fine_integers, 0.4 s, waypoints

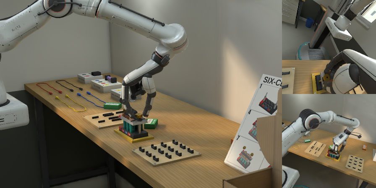R 512 -343 103, 2 0 -100, -72 70 -2, 22, tips 19 45 176, 35 89 179, 9 87 177, -15 61 80, -31 60 72. Camera -331 -1728 567, 51 83 -24, 85 -53 -3
51184,-34251,10323,-12145,28801,-188,2225,1935,4463,17628,3482,8949,17863,881,8688,17691,-1464,6097,7967,-3131,5965,7205

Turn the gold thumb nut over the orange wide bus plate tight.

51081,-34009,10302,-22507,21896,-109,2504,1946,4410,17627,3481,9062,17861,882,8869,17667,-1350,5847,8217,-3152,5814,7503
